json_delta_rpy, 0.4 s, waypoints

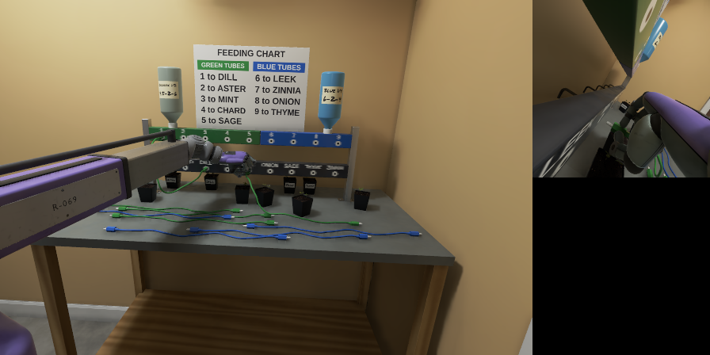R 906 -23 110, 40 -35 -85, 39 -78 50, 0, tips 19 35 107, 20 56 103, 7 32 74, -8 28 69, -17 29 62. Base. Camera -4 -509 402, 87 40 -28, 42 -91 3

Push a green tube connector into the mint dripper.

{"arm": {"position": {"x": -14.2, "y": -6.8, "z": -0.2}, "thumb": {"thumb_x": 2.0, "thumb_y": 22.2, "thumb_z": -17.0}, "index": {"index_x": 3.8, "index_y": -18.0, "index_z": -14.0}, "middle": {"middle_x": 0.1, "middle_y": 0.0, "middle_z": 0.4}, "ring": {"ring_x": -0.4, "ring_y": -0.1, "ring_z": -2.0}, "little": {"little_x": 1.2, "little_y": 0.3, "little_z": 1.6}}}
